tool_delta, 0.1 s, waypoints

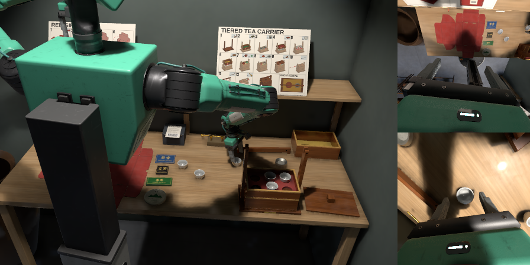R 201 1023 1361, 20 98 -1, -56 10 -83, 74. L -456 411 1308, 0 100 0, 97 0 -22, 110. Base. Camera 1868, 1 55 84, 100 -1 0

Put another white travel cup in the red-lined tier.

R495504526492505498500 L499500500 B500500500
